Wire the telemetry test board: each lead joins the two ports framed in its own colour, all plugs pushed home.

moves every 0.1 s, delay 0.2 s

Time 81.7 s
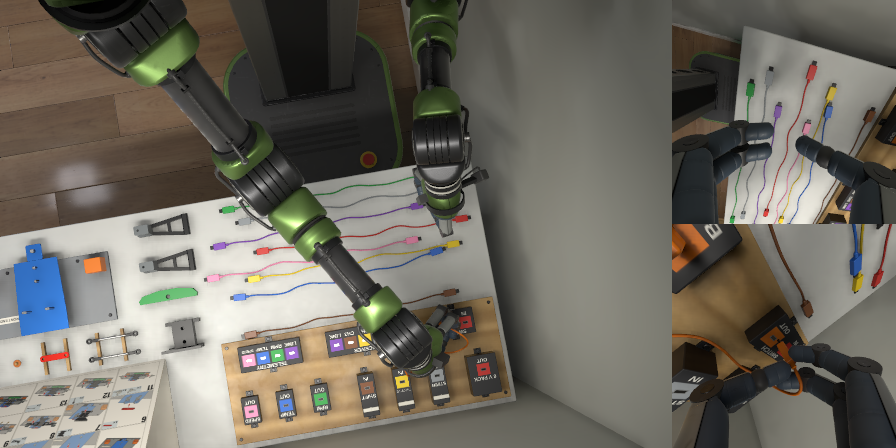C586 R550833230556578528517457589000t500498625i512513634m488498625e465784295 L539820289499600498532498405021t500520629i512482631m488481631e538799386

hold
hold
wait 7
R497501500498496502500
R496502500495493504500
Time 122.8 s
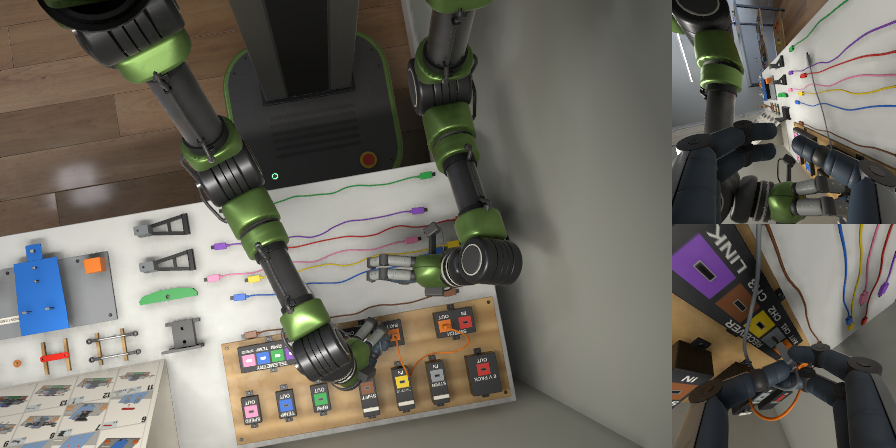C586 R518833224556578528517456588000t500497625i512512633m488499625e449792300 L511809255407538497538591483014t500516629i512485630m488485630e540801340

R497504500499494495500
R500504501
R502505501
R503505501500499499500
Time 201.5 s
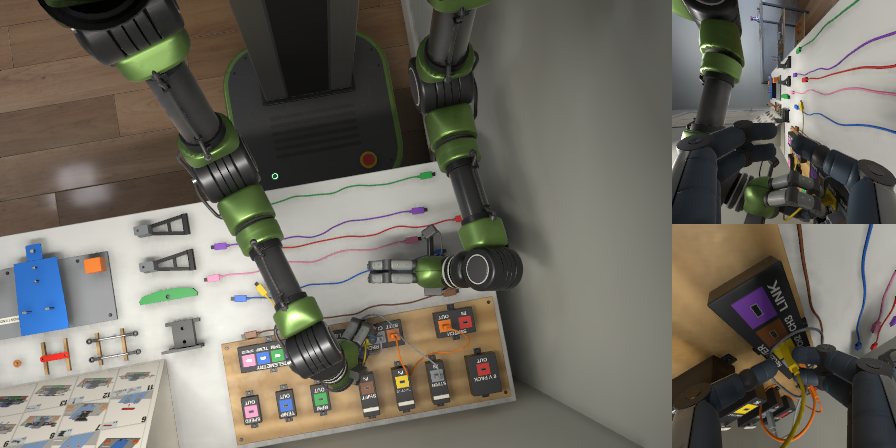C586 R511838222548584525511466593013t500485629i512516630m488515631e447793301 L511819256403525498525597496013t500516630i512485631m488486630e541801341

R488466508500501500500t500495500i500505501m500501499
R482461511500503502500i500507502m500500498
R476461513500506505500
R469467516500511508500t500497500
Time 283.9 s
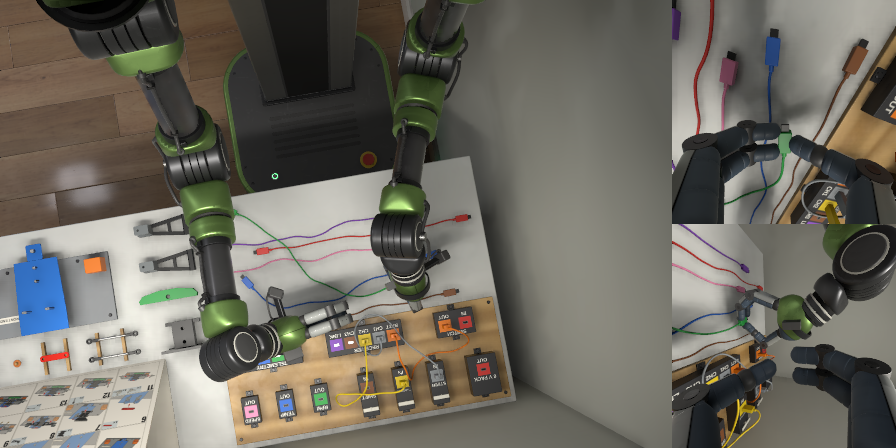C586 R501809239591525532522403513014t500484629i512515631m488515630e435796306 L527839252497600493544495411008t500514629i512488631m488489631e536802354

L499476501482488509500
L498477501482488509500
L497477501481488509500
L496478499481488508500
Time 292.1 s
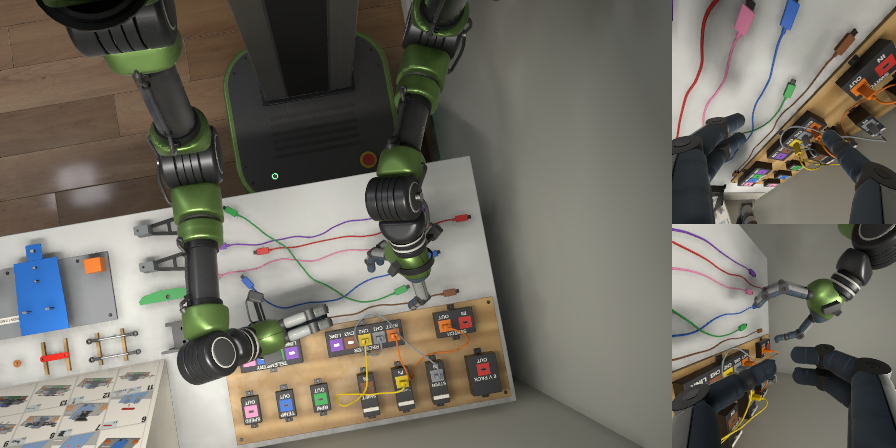C586 R492809237591525532522403513014t500484629i512515631m488515630e433796305 L523825252487593465564481426086t500552646i512449646m488449646e538802365

L500512506520511493500
L500512506519510494500
L500509505517509495500
L500507505513507496500
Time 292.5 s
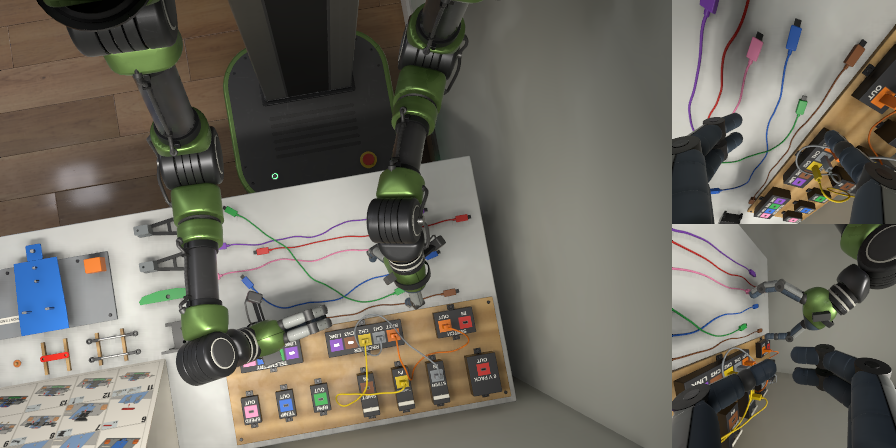C586 R492809237591525532522403513014t500484629i512515631m488515630e433796305 L523830254491599489554495416090t500554646i512447646m488447647e536802355

L500504503508504497500
hold
hold
hold
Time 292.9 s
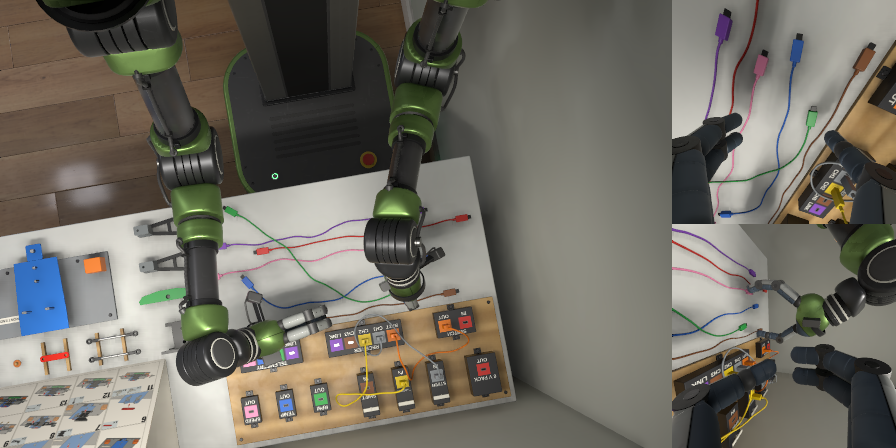C586 R492809237591525532522403513014t500484629i512515631m488515630e433796305 L523833256496600506546507412090t500554646i512447646m488447647e534802348

L500507502
L501515502500501500500
L501522503
L501523503
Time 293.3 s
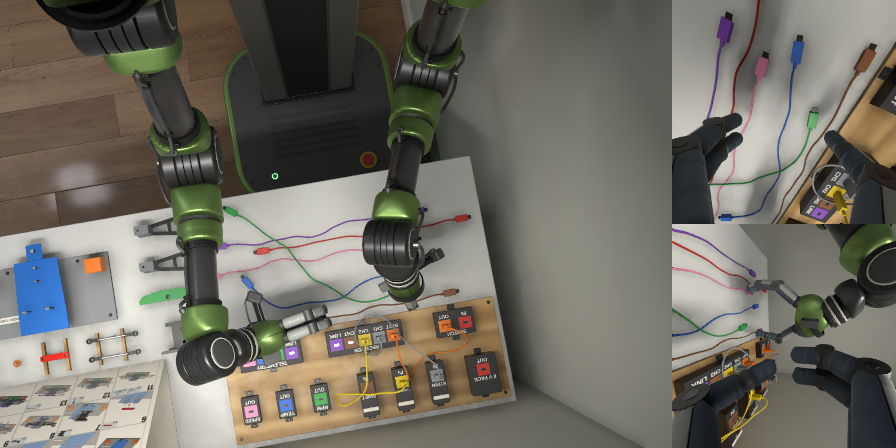C586 R492809237591525532522403513014t500484629i512515631m488515630e433796305 L523833256497600507546508411090t500554646i512447646m488447647e534802348

L500517504
L498511507
L494504514
L490501520
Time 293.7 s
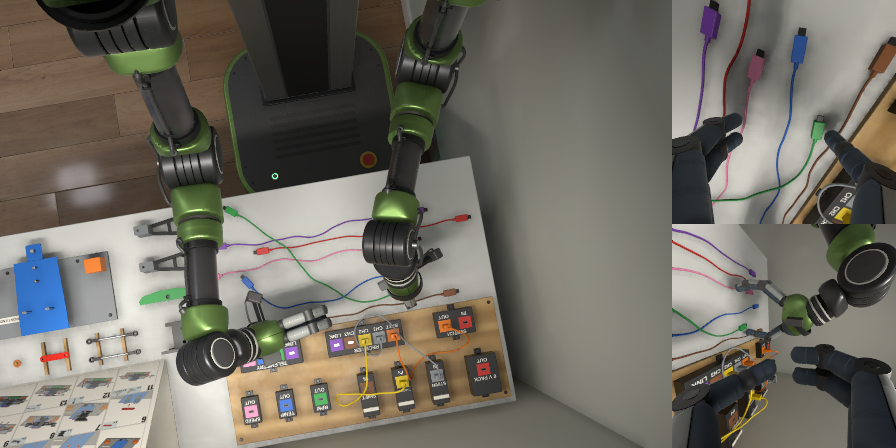C586 R492809237591525532522403513014t500484629i512515631m488515630e433796305 L523841256497600508545508411090t500554646i512447646m488447647e535802350

L491494519500501500500
L495488512t500501500i500505500m500504500
L500487502499502500500i500512496m500512496
L504491495498503500500t500501500i500512495
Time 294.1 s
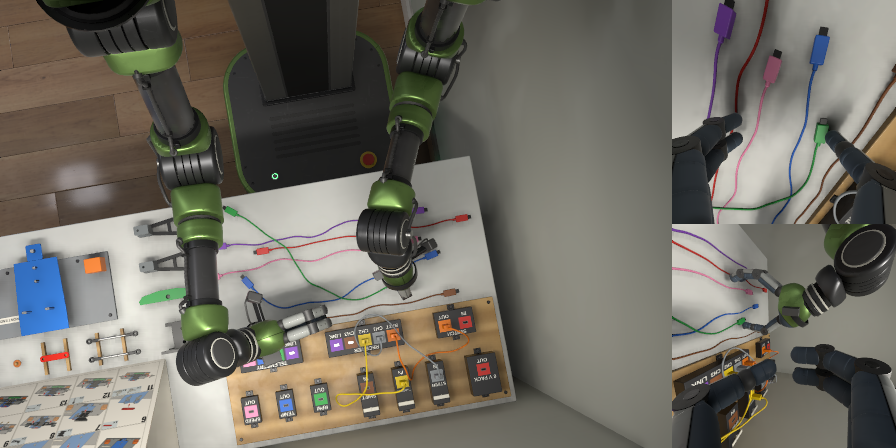C586 R492809237591525532522403513014t500484629i512515631m488515630e433796305 L521841261497600507545508411091t500555646i512447646m488447647e536802355

L506496491498504500500i500513489m500513490
L507499490498504499500i500513487m500513487
L507500490498505499500i500512490m500512489
L507500490497505499500i500511494m500511493
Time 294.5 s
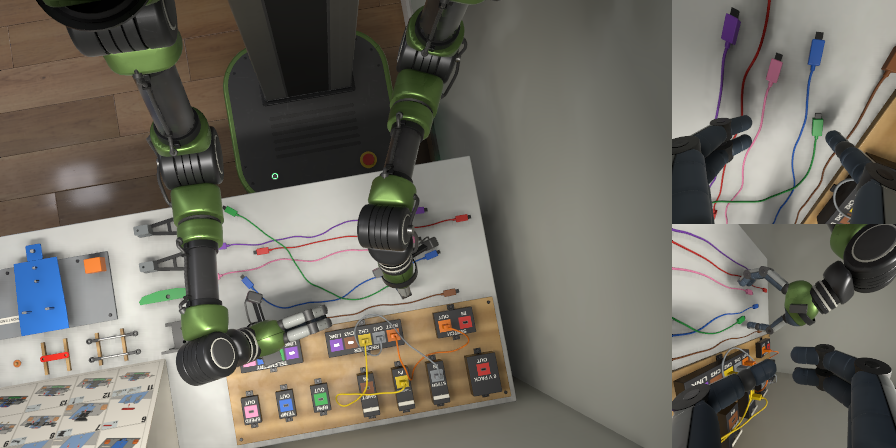C586 R492809237591525532522403513014t500484629i512515631m488515630e433796305 L521838261497600506542506409078t500555646i512460641m488460642e536802355

L507500490497505499500i500510498m500509498
L506500490497505499500i500506499m500506499
L506500490497505499500i500505500m500505500
L506500491497504499500i500505500m500505500
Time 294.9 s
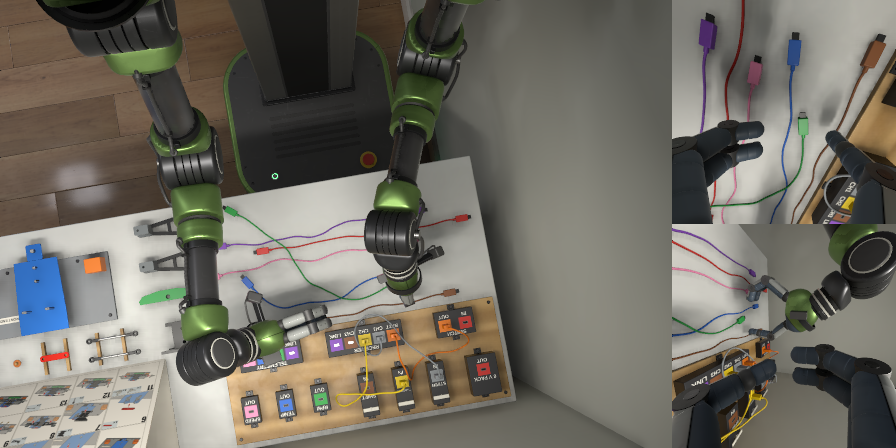C586 R492809237591525532522403513014t500484629i512515631m488515630e433796305 L524838257499600503537503407064t500555646i512474631m488474631e536802354

L505500494t500497500i500501499m500501499
Lt500493500i500502499m500502499
Li500502500m500502500
Lt500489495
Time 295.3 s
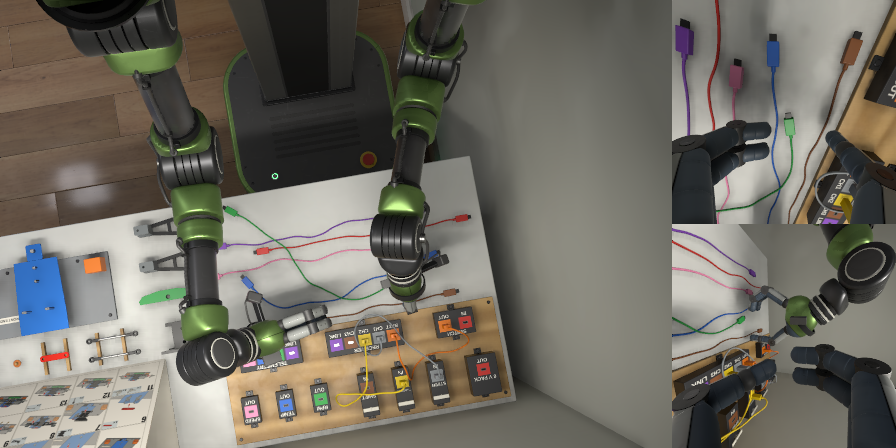C586 R492809237591525532522403513014t500484629i512515631m488515630e433796305 L526838254500600500532500405059t500555646i512480631m488479631e536802353

Lt500489491
Lt500487487m500501500
Lt500487488
Lt500488492
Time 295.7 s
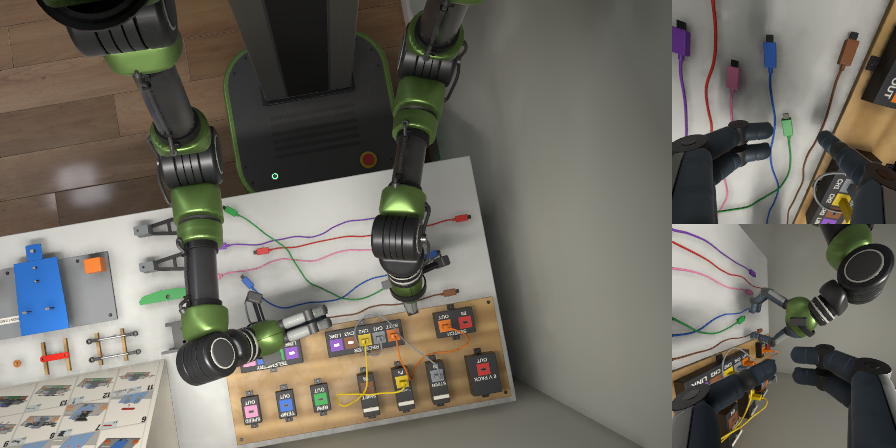C586 R492809237591525532522403513014t500484629i512515631m488515630e433796305 L526838253500600500532500405045t500543642i512481631m488481631e536802353

Lt500489496
Lt500491498
hold
L500501500500499500500t500494499
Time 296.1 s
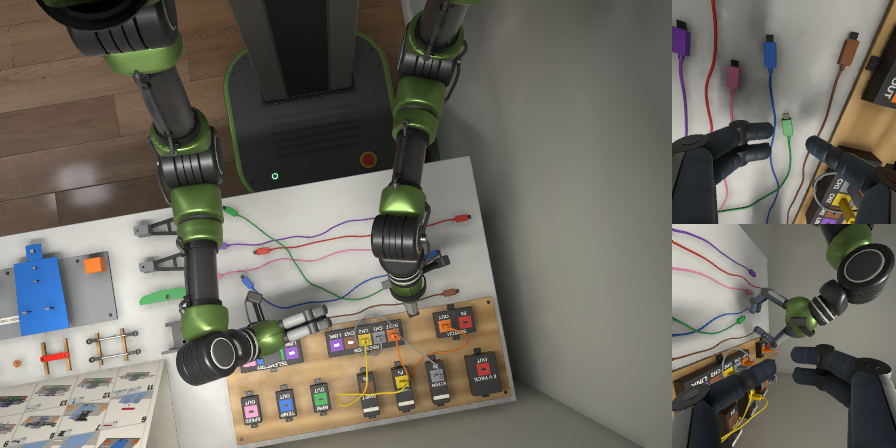C586 R492809237591525532522403513014t500484629i512515631m488515630e433796305 L526838253500600500532500405030t500528630i512482631m488481631e536802353

L500509499500494500500t500498499i500501499m500502499
L500517497500490500500t500497498i500503499m500503499
L500521497500489500500t500499500i500501500m500501500
L500521498500491500500t500497499i500501499m500501499
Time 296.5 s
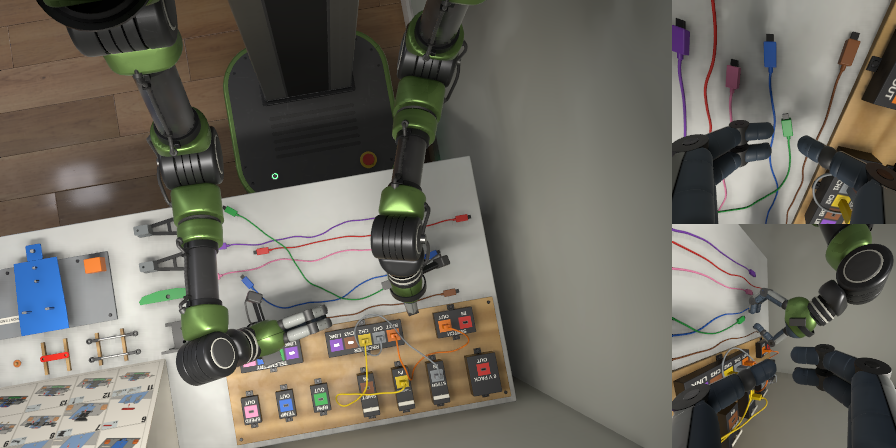C586 R492809237591525532522403513014t500484629i512515631m488515630e433796305 L526839253500600500534500406023t500521629i512482631m488481631e536802353

L500517500t500499502i500498501m500499501
L500514501t500500501
hold
Lm500499500
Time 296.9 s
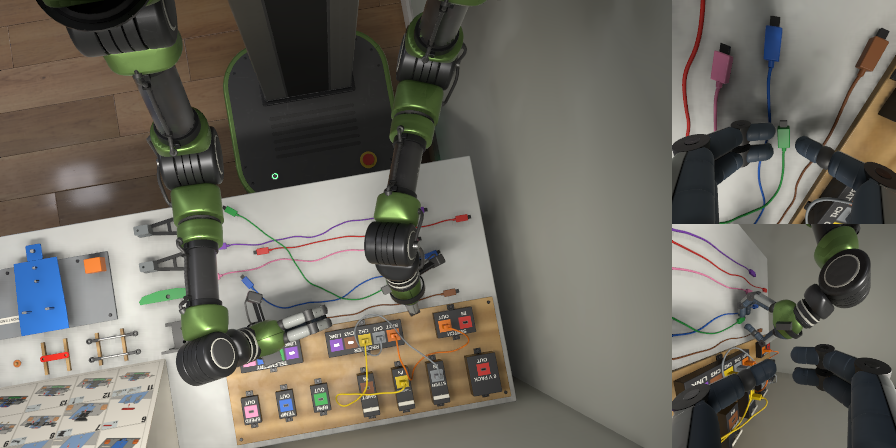C586 R492809237591525532522403513014t500484629i512515631m488515630e433796305 L526846252500600500544500410019t500519628i512483630m488483630e535802352

R500500501 Lt500495500i500504500m500505500
hold
Li500504501
Lt500496501i500504501m500504501
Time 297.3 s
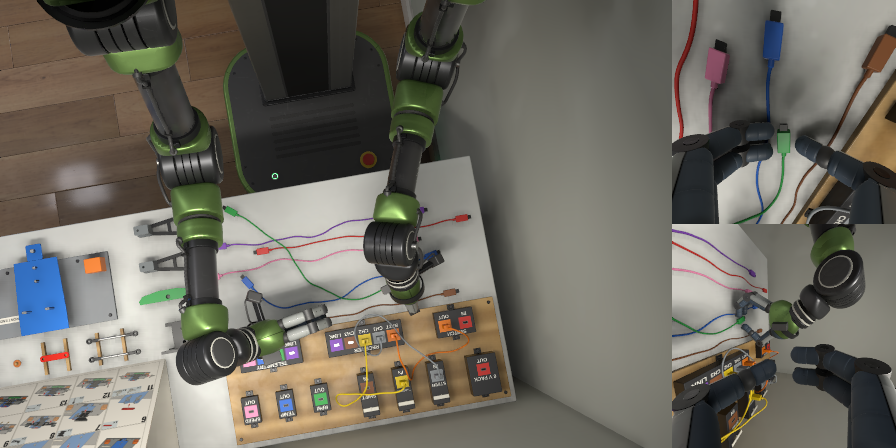C586 R492809237591525532522403514014t500484629i512515631m488515630e433796305 L526848252500600500544500410019t500519629i512482630m488483630e535802352

Lt500496501i500504501m500504501
Lt500500501i500500501m500504501
Lt500499499i500501500m500501500
Lt500496498i500503499m500503499
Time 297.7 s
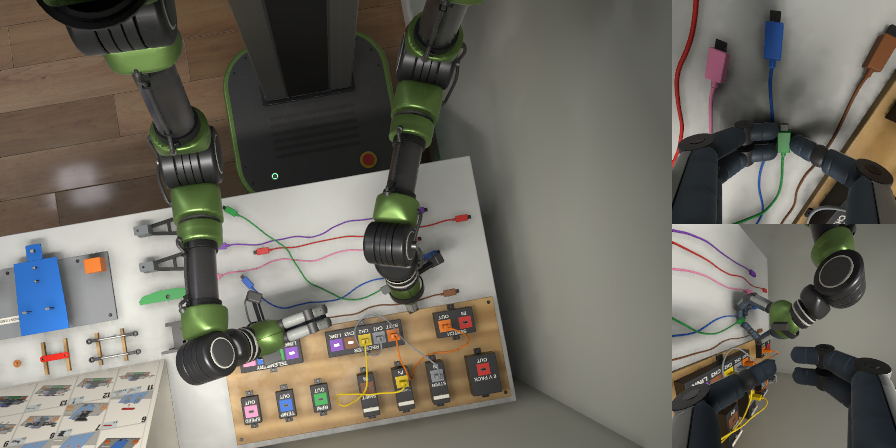C586 R492809237591525532522403514014t500484629i512515631m488515630e433796305 L526847252500600500544500410010t500514630i512486630m488487631e535802352

Lt500494497i500504498m500504498
L501503501t500493497i500505498
Lt500494497
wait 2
L501500501
L501498500
L503497496
L505497492
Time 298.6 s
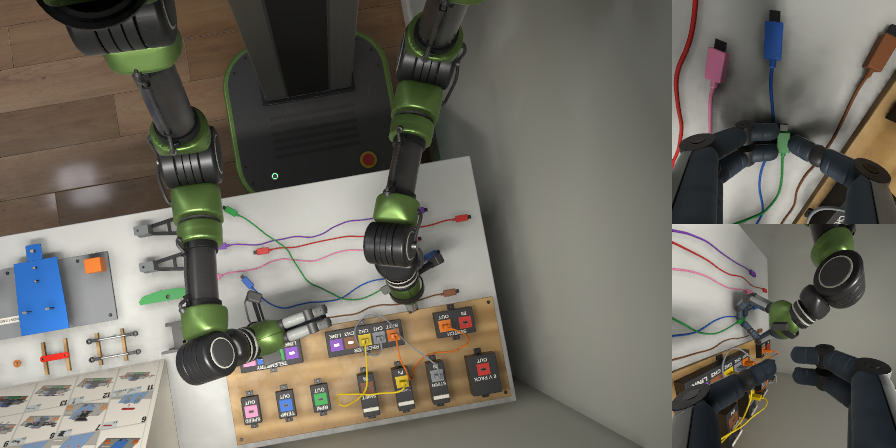C586 R492809237591525532522403514014t500484629i512515631m488515630e433796305 L526848252500600500544500410008t500512629i512487630m488488630e535802352

L505498492t500498498i500503499m500502499
L504499494t500503501i500499500m500499500
Lt500507502i500496500m500496500
L501500499t500507502
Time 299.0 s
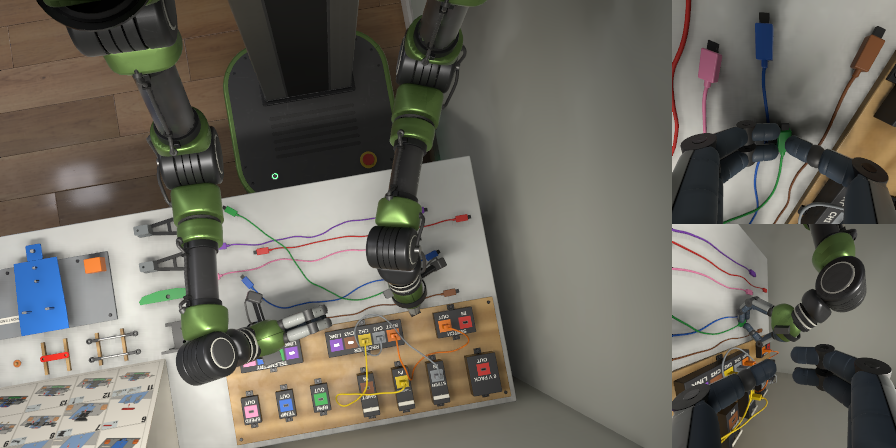C586 R492809237591525532522403513014t500484629i512515631m488515630e433796305 L527847250500600500545500410005t500510627i512488630m488488630e535802350

L500502501t500506502i500497501
L500503501t500502500
L500504501
L500503501
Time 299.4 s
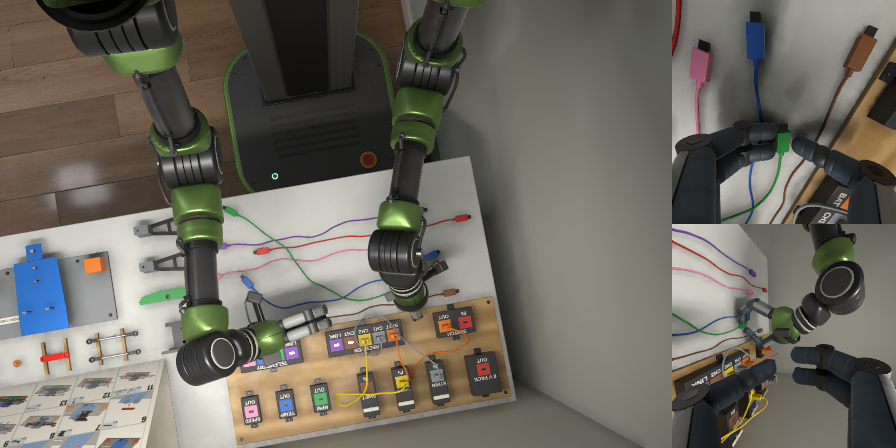C586 R492809237591525532522403513014t500484629i512515631m488515630e433796305 L528847249500600500544500410015t500517629i512485630m488485630e535802349

hold
Lt500500501
Lt500497501i500505500m500504500
Lt500496501m500505500
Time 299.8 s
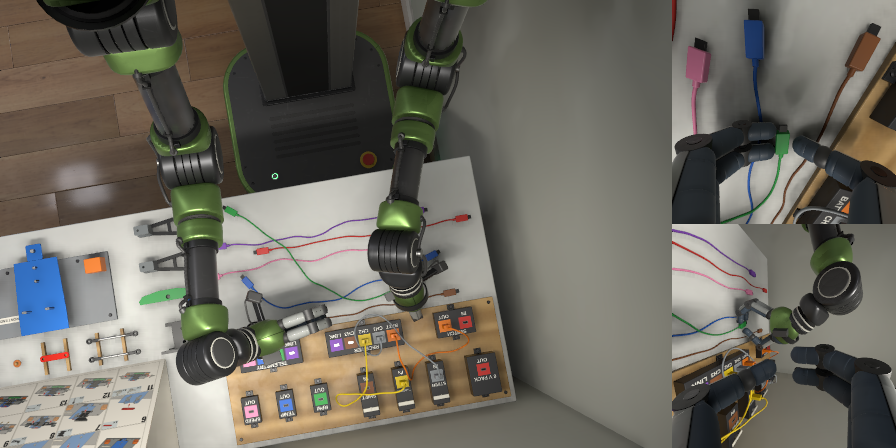C586 R492809237591525532522403513014t500484629i512515631m488515630e433796305 L528848249500600500544500410016t500517628i512484631m488484630e535802349

Lt500496501i500505500
Lt500501501m500505500
Lt500499500i500502499m500502499
Lt500496498i500504498m500503498
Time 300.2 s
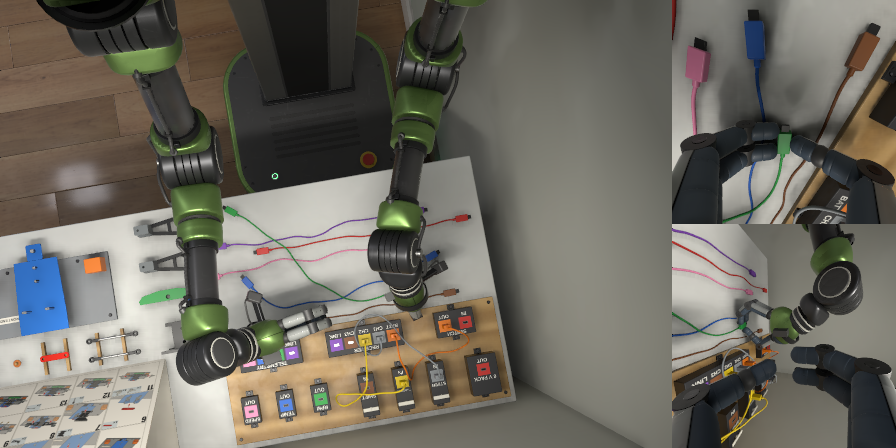C586 R492809237591525532522403513014t500484629i512515631m488515630e433796305 L528848249500600500544500410010t500514629i512487631m488487631e535802349

Lt500494497i500505497m500504497
hold
hold
L500499502t500494498i500506498m500505498
